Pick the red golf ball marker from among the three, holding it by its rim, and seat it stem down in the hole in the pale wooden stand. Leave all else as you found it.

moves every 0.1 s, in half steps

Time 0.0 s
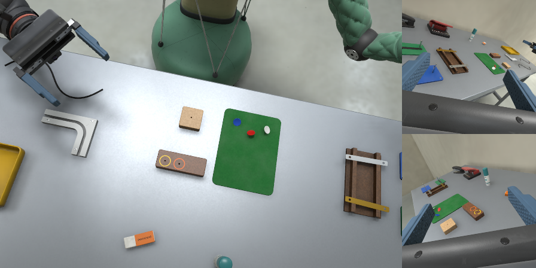C570 R456625319576507435435508425110e360697439 L657630326421507439439475576110e662728422

R500498503 L498496501
hold
R503496503 L498496504
R508496501503498500500 L498496504
R517496502
R524496501504498502500e505488481
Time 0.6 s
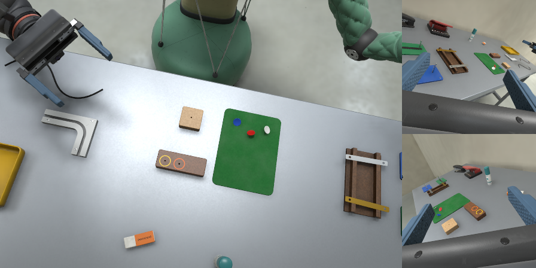C570 R458624319576508436435509424110e361696437 L657630327421507439439475575110e662728422

R531496500504498502500e504482476
R537494501507496502500e504480471
R544496500510496502500e508478465
R550494501508496504500e508472462
R554496502508496504500e508468462
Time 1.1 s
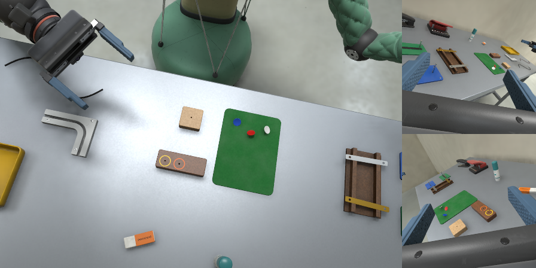C570 R469624318578514439437512423110e361690430 L657630326421507439439475575110e662727422

R555496504511496504500e508466460
R558496504512496505500e510460456
R561500505512498508500e510456456
R562500506512498508500e510450456
R563502508513498510500e512446454
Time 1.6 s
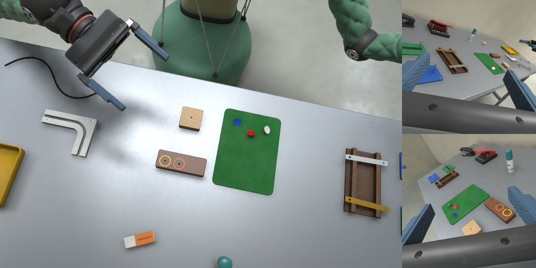C570 R486624319578525443439517423110e362678419 L657630326421507439439475576110e662728422

R560504507513500510500e513446456
R559506509513502510500e513444459
R552508509512502511500e512442461
R549508509512504511500e511436463
R548510508512506511500e515434462
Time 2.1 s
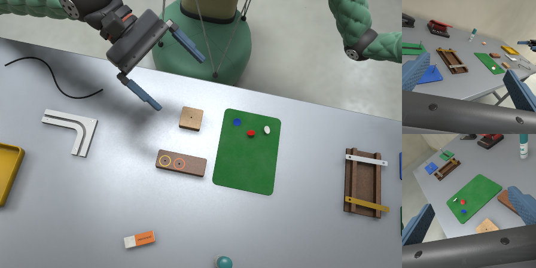C570 R502627320574539446436521426110e365661409 L657630326421507439439475576110e662728422

R542510507510506512500e513434466
R538512508510508512500e517434468
R531514506509510514500e517434470
R525514505507510512500e514434476
R519514505507510512500e513438479
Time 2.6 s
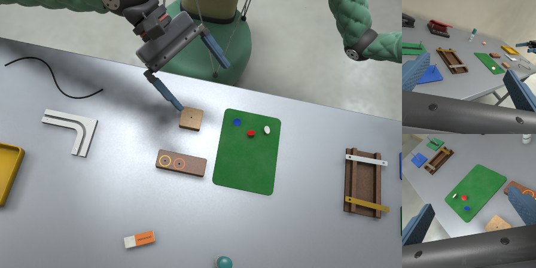C570 R512632321565552444428519434110e368643402 L657630327421507439439475576110e662728422

R515512503507510512500e515440480
R511512501506510511500e513440484
R506510501503510510500e511444488
R501508502502510509500e512452490
R501508502504510507500e512460490
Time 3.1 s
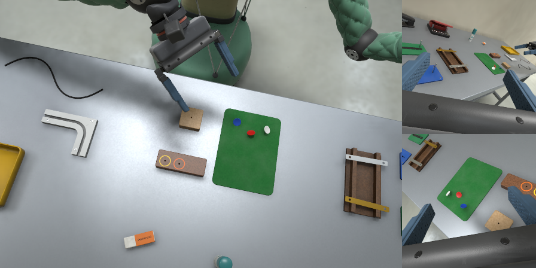C570 R515635321554560441420514442110e370627399 L657630327421507439439475576110e662727422

R500506500504510507500e512464490
R499504498501508507500e515466490
R497504500499506506500e511472494
R496502501501506504500
R496500501e506490495
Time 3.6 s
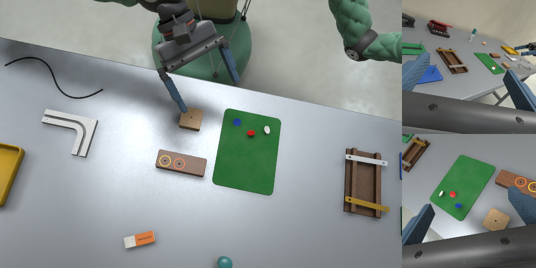C570 R515637320546564438415511448110e372618398 L657630327421507439439475576110e662728422

R497498503500502500500e509490495
R497498503498502501500
hold
hold
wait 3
R498494504
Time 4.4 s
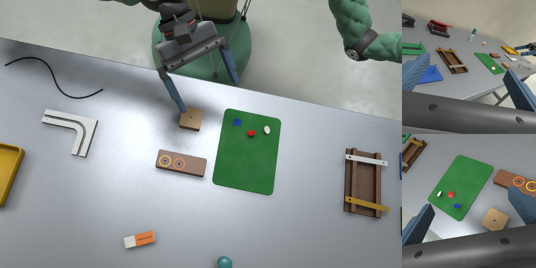C570 R514638320545564438415510449110e372616398 L657630327421507439439475576110e662727422

R497494505
hold
hold
hold
R530510499505504503460
R562524493508508506460
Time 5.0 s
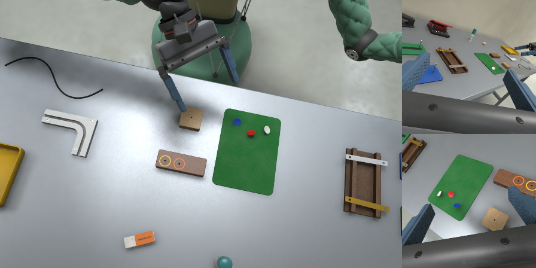C570 R516638320544565438414510450110e374616396 L657630327421507439439475575110e662727422

R581538488509510511460e592492430
R579546487511512514460e599488432
R574556486514514514460e602494435 L498494504
R566562482514516514476
R547564482514514514500
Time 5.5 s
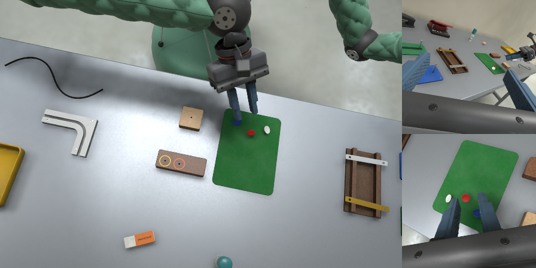C570 R537653315528577442408504461027e399613379 L657630326421507439439475576110e662727422

R530558486510512512500 L497496503
R515542490508508509500
R506526495505506506500
R499512498
hold
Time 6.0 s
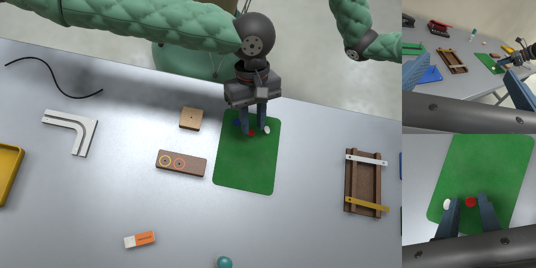C570 R542664312518582446405500468027e409615374 L657630327421507439439475575110e662727422

R498496501
hold
hold
hold
R500506500
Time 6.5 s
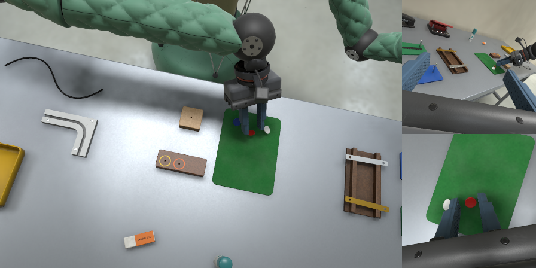C570 R542664312518582446405500468027e410615374 L657630326421507439439475575110e662727422

R500514497
R502516496 L500496503
R500510497 L500496503
R500506500e507504496
R500502500
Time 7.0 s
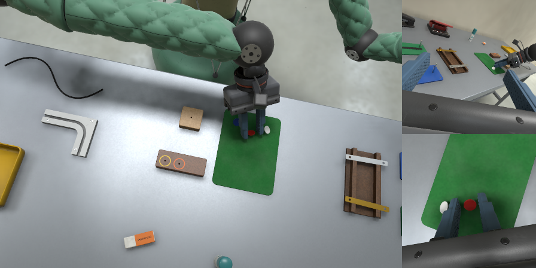C570 R542668311518582446405500468027e410617373 L657630326421507439439475576110e662727422

hold
R498498501
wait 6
R497498503500500500486
hold
hold
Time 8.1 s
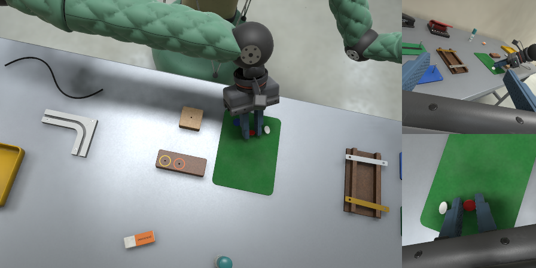C570 R542668311518582446405500468020e410617373 L657630326421507439439475576110e662727422

hold
hold
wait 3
R495480504503500500500
R487464506507500502500
R465454511518500506500
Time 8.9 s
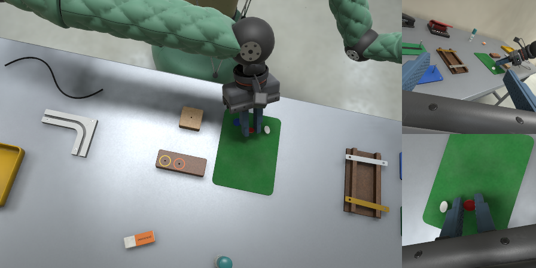C570 R540664311517585449405500468018e410615374 L657630326421507439439475576110e662727422

R441454517530502509500
R418462523537500511500
R406478528539500512500
R399492528539500512500
R402504529537500514500
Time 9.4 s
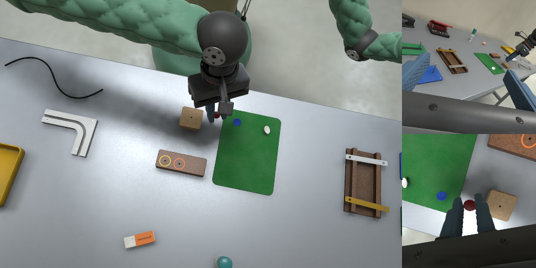C570 R520657317508597477405501468018e399611380 L657630327421507439439475576110e662727422

R421514523533500512500e478508511
R443518518529500510500e494506502
R463516512520500509500e506510495
R479512506514500507500e508512494
R491508505507500502500
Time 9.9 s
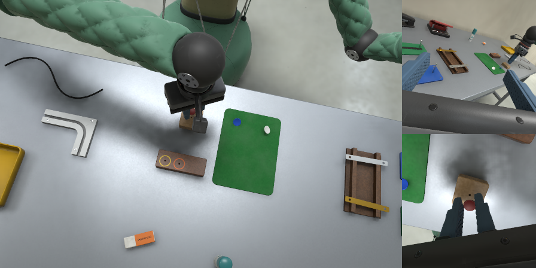C570 R506662320500600500405500468018e395612382 L657630326421507439439475576110e662727422

R495504504
R497502503
hold
hold
hold
R500502497
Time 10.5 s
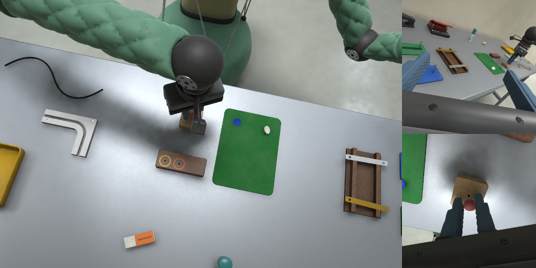C570 R506663320500600500405500468018e395612382 L657630326421507439439475576110e662727422

R502506493
R502506493
R502502496
R500500500
R498500501
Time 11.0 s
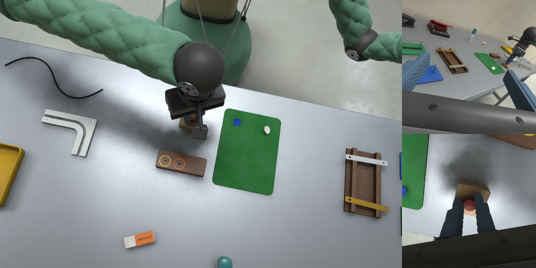C570 R507665319500600500405500468018e396613381 L657630326421507439439475576110e662727422

hold
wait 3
R498500504
hold
R498500501
R498500501
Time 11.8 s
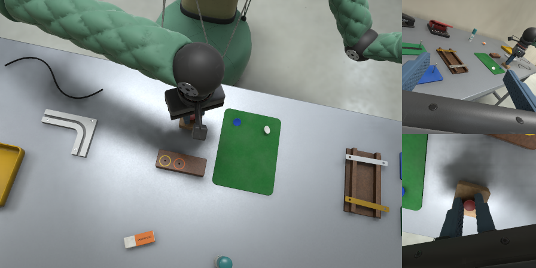C570 R507665319500600500405500468018e396614381 L657630326421507439439475576110e662727422

hold
R500500503
R500502503
hold
hold
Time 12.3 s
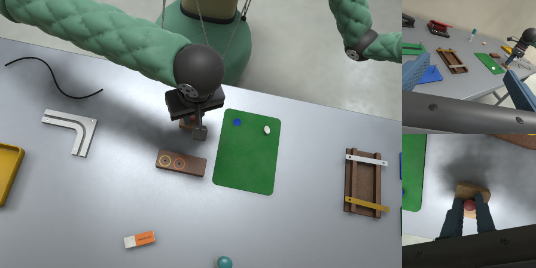C570 R507666319500600500405500468018e396614381 L657630327421507439439475576110e662727422

R498496501
hold
hold
R498498501
R498500501
hold
hold
R498498501500500500512
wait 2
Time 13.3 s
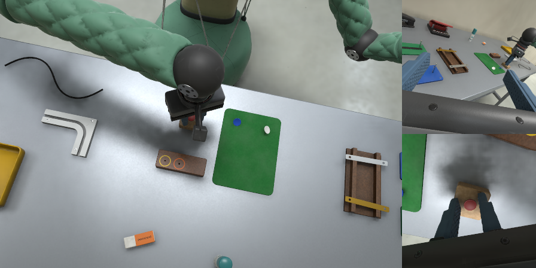C570 R507666318500600500405500468030e396614381 L657630326421507439439475576110e662727422

hold
R498492504500500500540
R498478504500500500540
R496454508492500496540
R494430518478500492540
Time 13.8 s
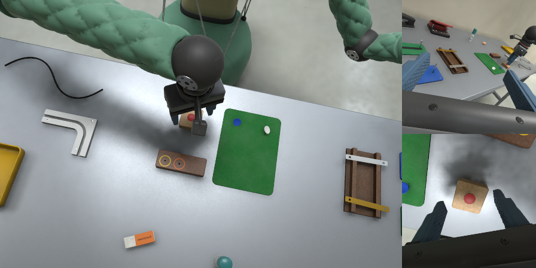C570 R506660319501600496405500468073e395612382 L657630326421507439439475576110e662727422

R488414530468500490500
R486414540468500490500
R487424541471500490500
R488446536481500492500
R491466523488500495500
